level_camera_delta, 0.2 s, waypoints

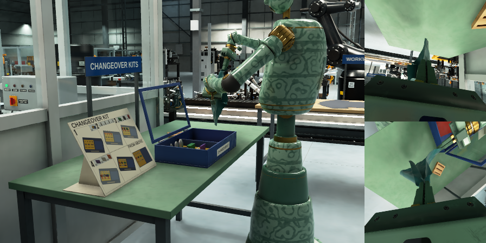R 267 84 2399, -30 92 -25, -60 -39 -70, 2. L 186 278 2223, 14 63 76, -97 -8 24, 2. Base. Camera 504, 0 17 98, 100 1 0

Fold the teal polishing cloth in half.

R507515503505485506498 L500494487490501505498 B500500500
